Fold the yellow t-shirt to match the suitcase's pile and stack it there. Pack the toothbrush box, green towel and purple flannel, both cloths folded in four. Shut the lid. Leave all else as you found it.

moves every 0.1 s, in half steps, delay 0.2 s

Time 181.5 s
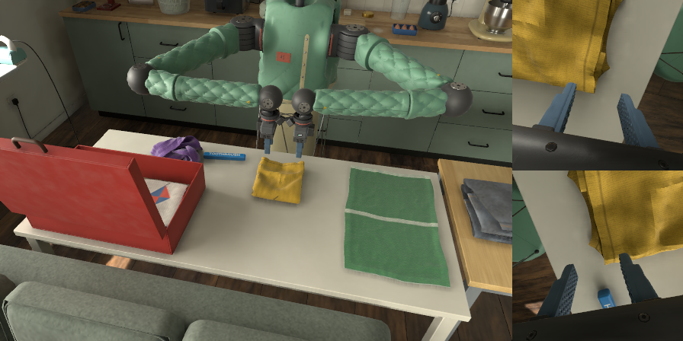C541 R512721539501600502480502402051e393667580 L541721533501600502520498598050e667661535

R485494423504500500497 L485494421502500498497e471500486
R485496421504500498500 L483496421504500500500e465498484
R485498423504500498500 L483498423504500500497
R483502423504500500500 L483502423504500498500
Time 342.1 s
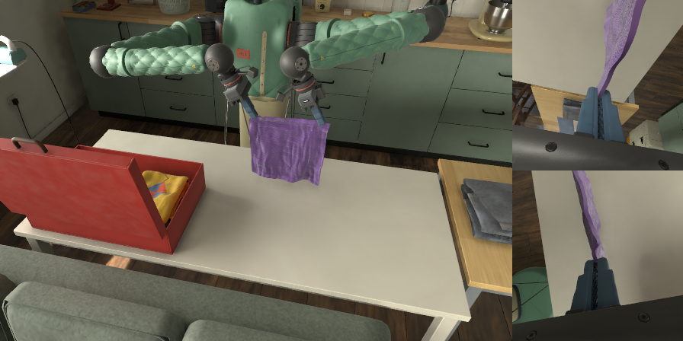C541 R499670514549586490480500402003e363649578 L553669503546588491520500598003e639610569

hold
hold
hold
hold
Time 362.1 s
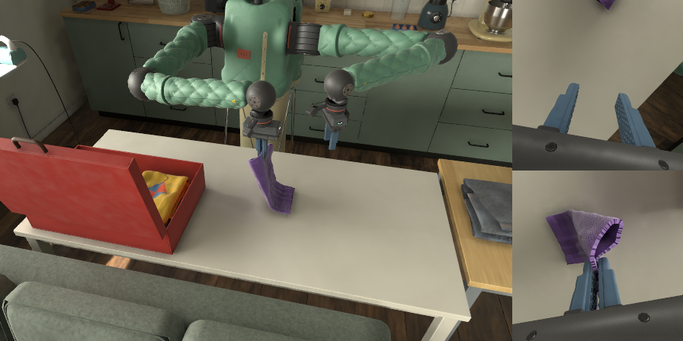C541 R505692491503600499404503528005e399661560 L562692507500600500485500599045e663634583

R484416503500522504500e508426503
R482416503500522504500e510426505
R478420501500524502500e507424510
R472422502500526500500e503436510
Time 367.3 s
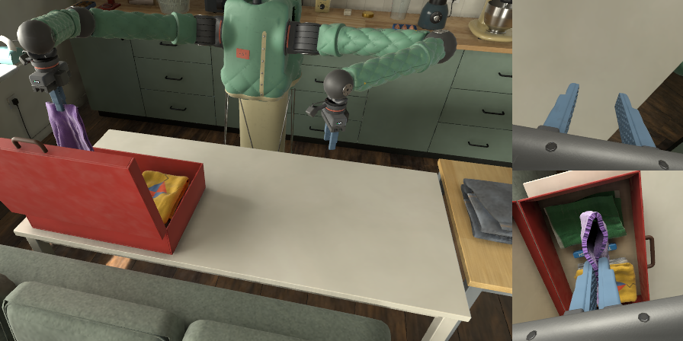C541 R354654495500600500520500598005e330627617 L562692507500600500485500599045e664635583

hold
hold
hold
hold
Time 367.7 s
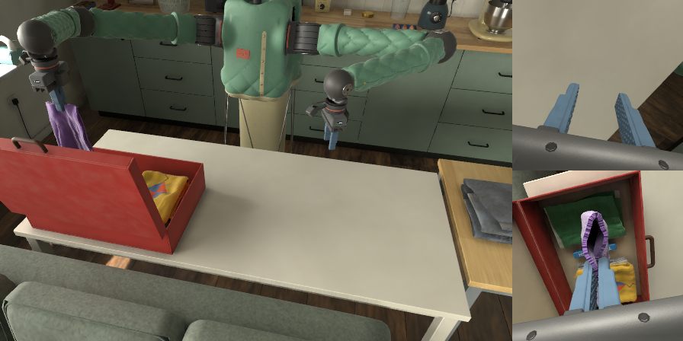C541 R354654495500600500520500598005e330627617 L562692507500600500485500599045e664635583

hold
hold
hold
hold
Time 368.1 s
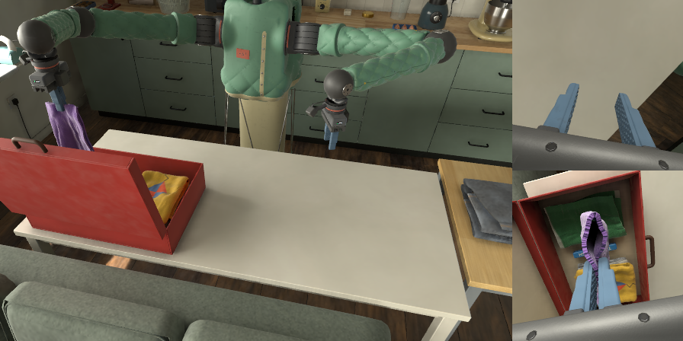C541 R354654495500600500520500598005e330627617 L562692507500600500485500599045e664635583

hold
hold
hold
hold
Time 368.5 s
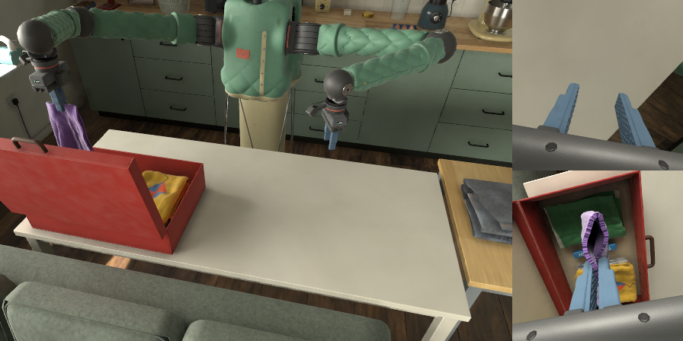C541 R354654495500600500520500598005e330627617 L562692507500600500485500599045e664635583

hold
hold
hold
L484492501500500502500
L468488498500500504505
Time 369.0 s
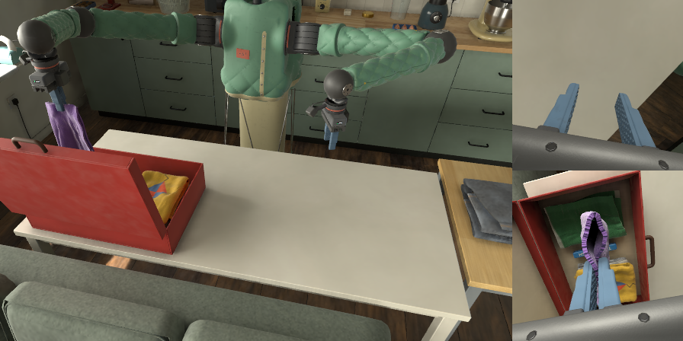C541 R354654495500600500520500598005e330627617 L562692507500600500485500599045e664635583

L448484495500502506500
L429480492498504508509
L413474491499504510500e445474447
L403470490501504510504
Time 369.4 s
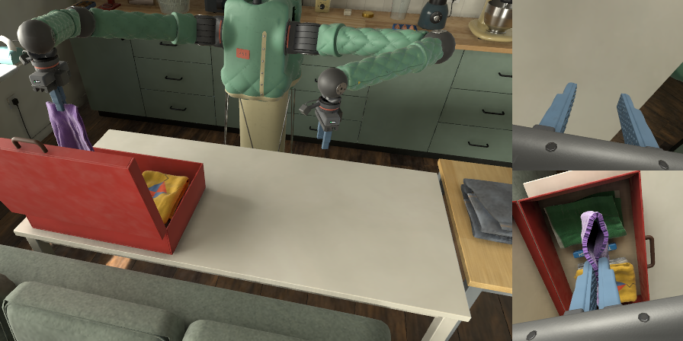C541 R354654495500600500520500598005e330627617 L554690506497600500486499599054e660633580

L397470490499504510500
L395474490499504512505
L399472490499504512500e430486444
L397474492501504512504e426484444
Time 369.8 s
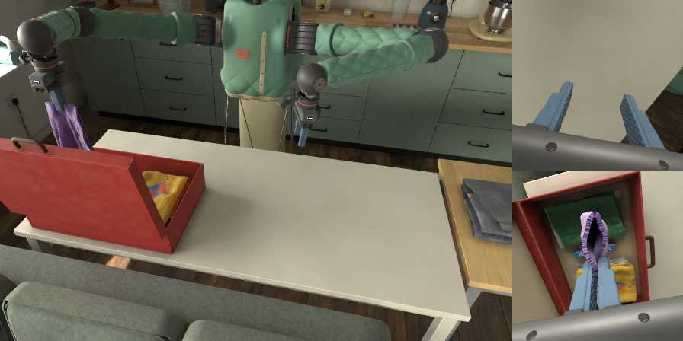C541 R354654495500600500520500598005e330627617 L533684503490599500489499599062e649628570

L397474494501504512500e427488446
L399476494499504512504e429494450
L397476492499504512500e423494451
L397476494499504512505e421496453
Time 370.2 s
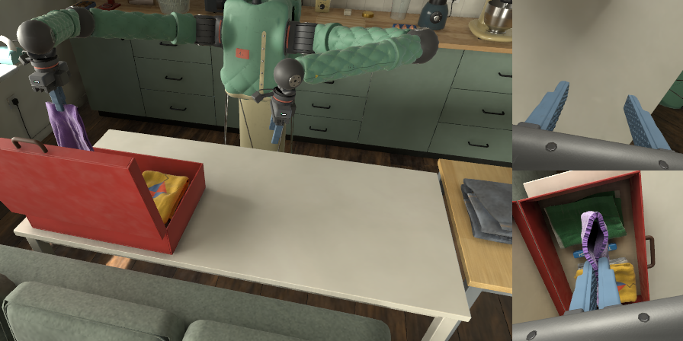C541 R354654495500600500520500598005e330627617 L511680501482598501492498600071e636625560

L399480494499504512500e423502455
L400480496499504514505e423504457
L398480496499502514500e421504459
L398480498499502514504e417506461
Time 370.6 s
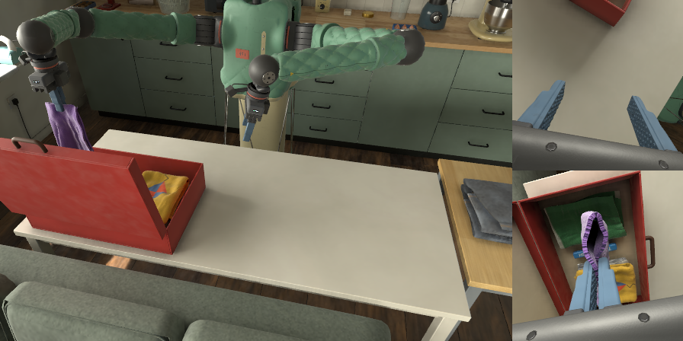C541 R353654495500600500520500598005e330627617 L489675499474596501495498600080e622622551

L400480496497504514500e418510463
L398480496497504514505e416510465
L398482498499504512500e414514465
L400482500499504512505e412516467
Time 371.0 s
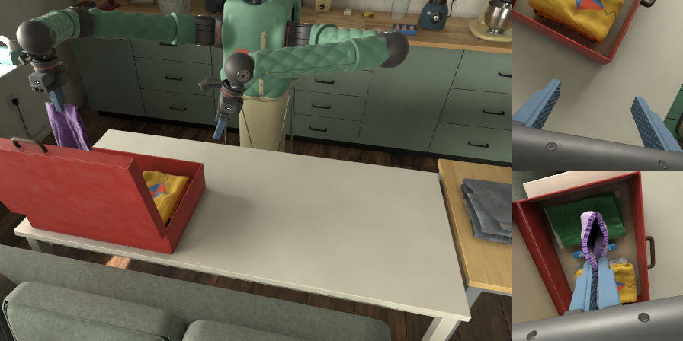C541 R353654495500600500520500598005e330627617 L467672498465593500498499600089e607622545

L398482500499504514500e412514471
L400484500497502514504e410516473
L410486500497502512500e416518477
L422486501499502510500e425520481
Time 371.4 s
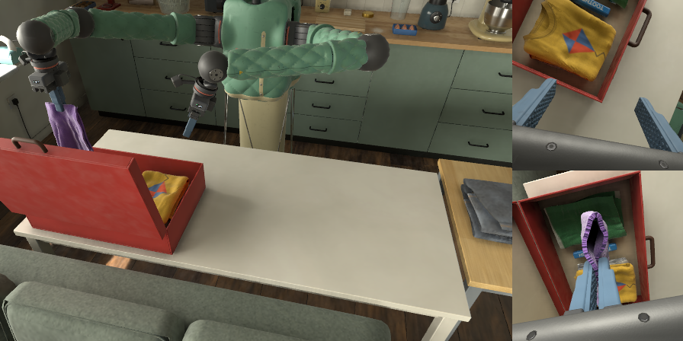C541 R353654495500600500520500598005e330627617 L445669497457590501500499600099e591622539

L442488502498502508500e441518486
L462492502498502506500e455518489
L482494501e469516492
L496496502
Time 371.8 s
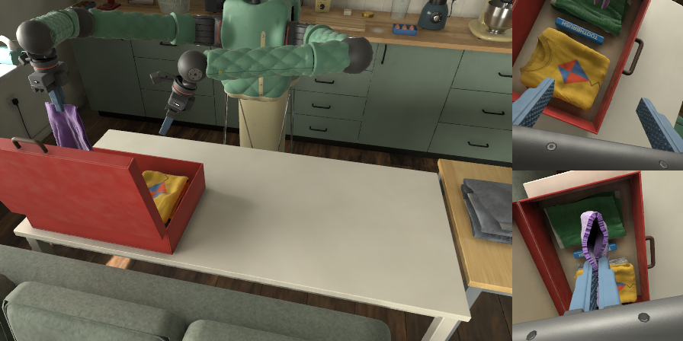C541 R353654495500600500520500598005e330626617 L429667497451587501502500600099e578623536

hold
hold
hold
hold
L504498502
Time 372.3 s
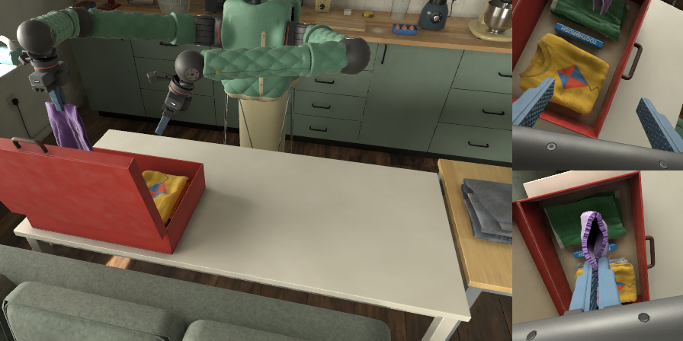C541 R354654495500600500520500598005e330626617 L427667497450587501502500600099e576623536

L506498502
L506496502
hold
hold
hold
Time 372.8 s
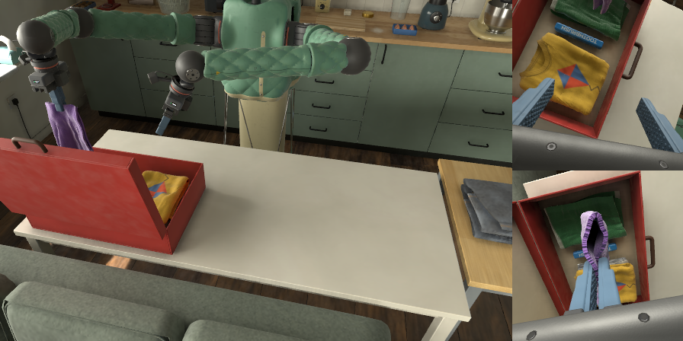C541 R354654495500600500520500598005e330626617 L428667497450587501502500600099e576623536

R500496496500502500500
R499496488500504500500
R497498480500506500500
R496500472500508500500
R494504466500510500500
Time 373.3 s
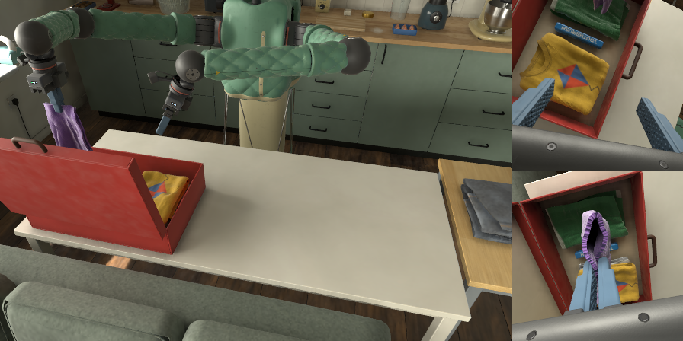C541 R353654493500600500521500598005e330626616 L428667497450587501502500600099e576623536

R492506462498510500500
R490510461498512500500e537504450
R490512463500512500500
R492514464500510502500
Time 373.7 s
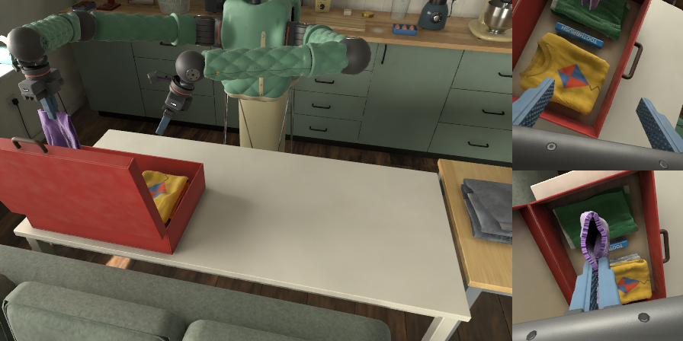C541 R351656485501600500528500596005e335627610 L428667496450587501502500600099e576623536

R492520464498508502500
R492526468498508500500
R492528472500508500500
R495532482500508500500
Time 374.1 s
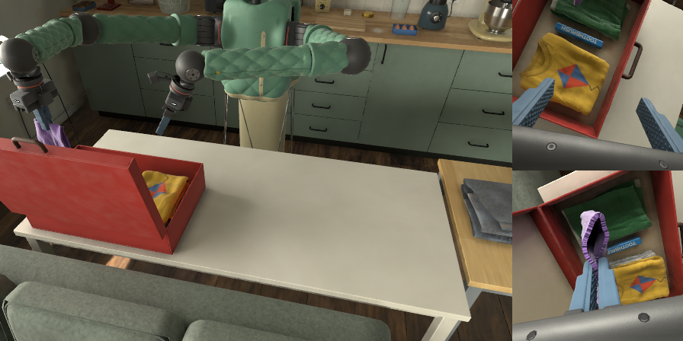C541 R348660477500600500534500594005e340628604 L428667497450587501502500600099e576623536

R502536492498508502500
R502538508496506502500
R505534520496502500500e492522500
R508532528496500500500
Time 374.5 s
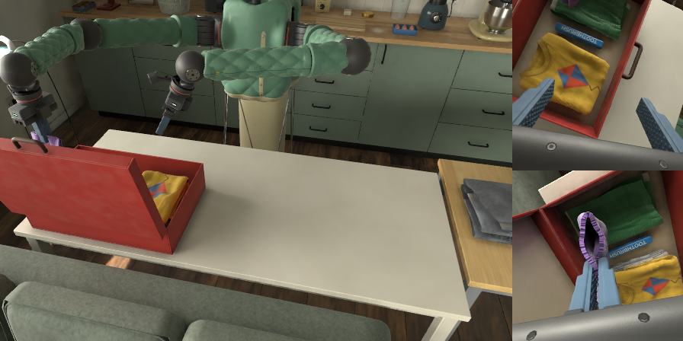C541 R347668474500600499540501592005e341631600 L428667496450587501502500600099e576623536

R508530530496498500500
R510530531496496500500
R510528531496496500500
R510526533496496500500
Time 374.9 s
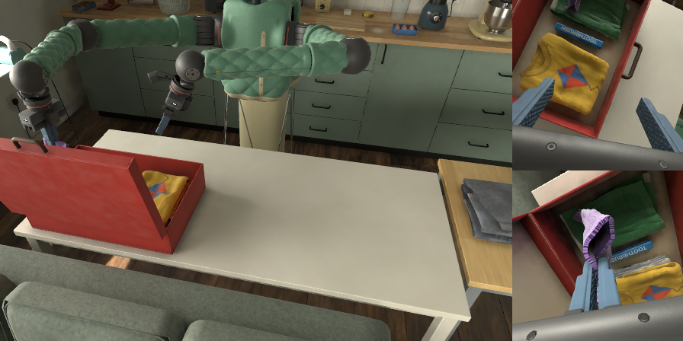C541 R348676479499600496539504592005e335634606 L428667497450587501502500600099e576623536

R510524535498494500500
R508524538498494502500
R510524537498496502500e487514517
R510524537498494500500
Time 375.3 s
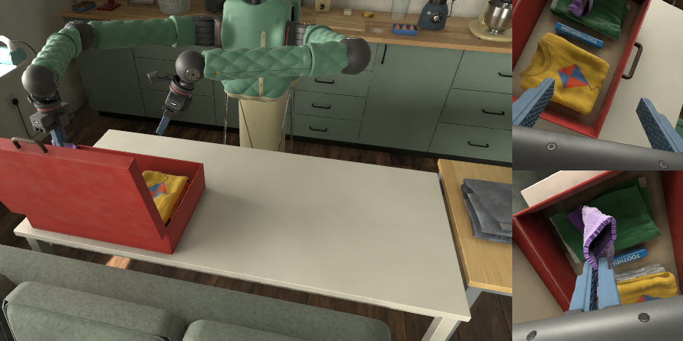C541 R349683486499600494535506594005e329638614 L428667497450587501502500600099e576623536

R510524535498492500500
R510526535498492500500
R510526535498494500500
R510524537498494500500
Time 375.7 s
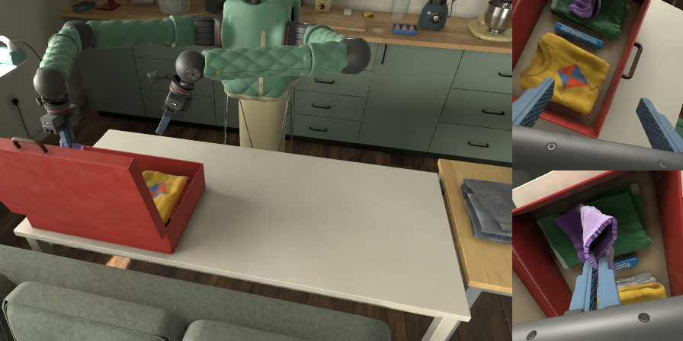C541 R351689493498600493530508595005e324640621 L428667497450587501502500600099e576623536

R510522537498492500500
R510524535500492500500
R510526535502494500500e495510508
R510526535504494500500
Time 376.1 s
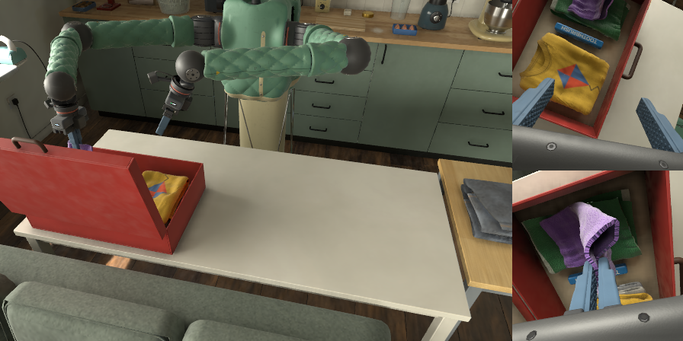C541 R353695501499600491526509596005e320644627 L428667497450587501502500600099e576623536

R512526535504494500500
R510526533
R508520528502496500500
R507514522502496500500
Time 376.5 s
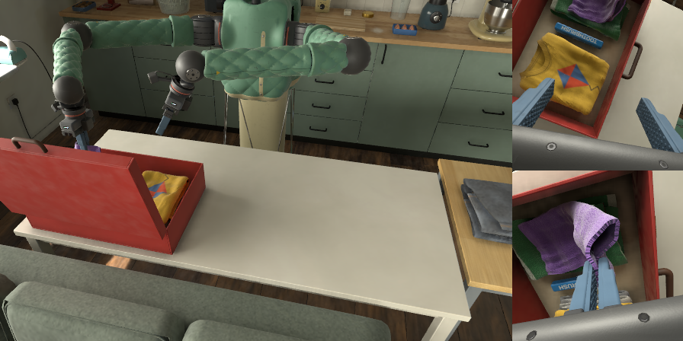C541 R354701508499600494522507597005e317645632 L428667497450587501502500600099e576623536

R505508516502496500500
hold
hold
R504496502
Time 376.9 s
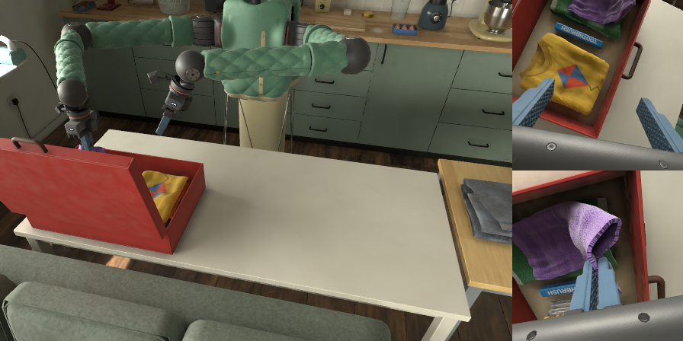C541 R355705511499600495520505598005e316647635 L428667497450587501502500600099e576623536

hold
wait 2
R504494502
R506494502
hold
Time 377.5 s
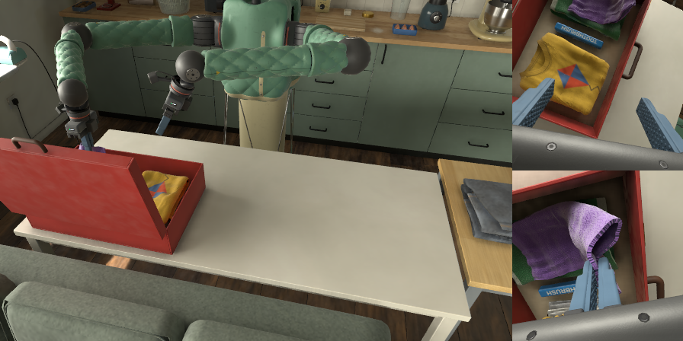C541 R355705512499600495520505598005e316647635 L428667497450587501502500600099e576624536

hold
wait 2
R500494496
R499492490502500500500
R499492482506500500500
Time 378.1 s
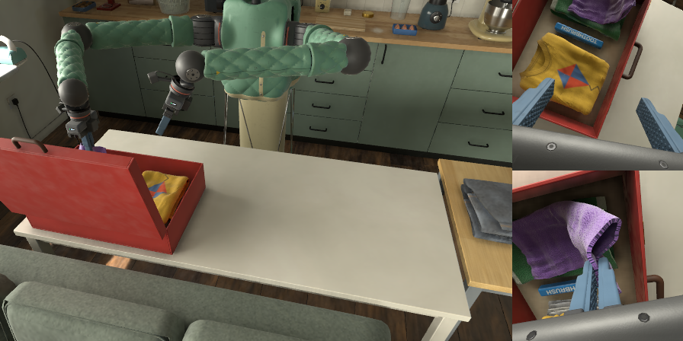C541 R356705511499600495520505598005e316647635 L428667497450587501502500600099e576623536

R497492476508498500500
R494492468510498499500
R492494464510500499500
R494496464510500499500e534500438
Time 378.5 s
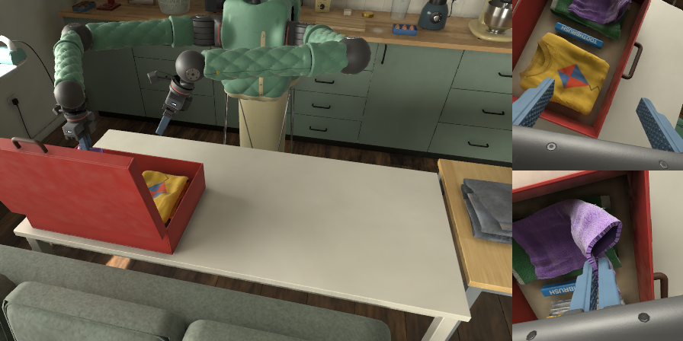C541 R355704508500600498519502598005e318647631 L428667497450587501502500600099e576624536

R494498464508500500500e534498442
R494500464508500500500
R494504464508500500500
R494508464508500500500
